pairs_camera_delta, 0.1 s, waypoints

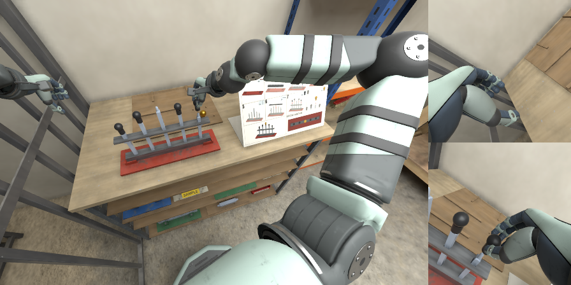R -58 -136 547, -34 53 78, -28 -85 45, 18, tips 13 23 105, 18 54 106, 3 54 105, -10 47 102. L -438 -114 475, 0 49 87, 31 83 -46, 46, tips 13 -10 104, 18 -68 105, 3 -68 105, -11 -69 102. Base. Head -30 52. Camera 574, 0 -62 -78

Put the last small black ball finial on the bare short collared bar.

R: position x=+0 y=+0 z=+0 rotation rx=+0.1 ry=+1.1 rz=+1.1 grip=-14 thumb thumb_x=+2 thumb_y=+15 thumb_z=-4 index index_x=-1 index_y=-11 index_z=-3 middle middle_x=+0 middle_y=-5 middle_z=-2 ring ring_x=+0 ring_y=+1 ring_z=+0 | L: position x=+0 y=+0 z=+0 grip=+1 thumb thumb_x=+0 thumb_y=+0 thumb_z=+0 index index_x=+0 index_y=+0 index_z=+0 middle middle_x=+0 middle_y=+0 middle_z=+0 ring ring_x=+0 ring_y=-1 ring_z=+0 | base forward=+0 left=+0 turn_left=+0.0 | head pan=-0.4 tilt=+0.0
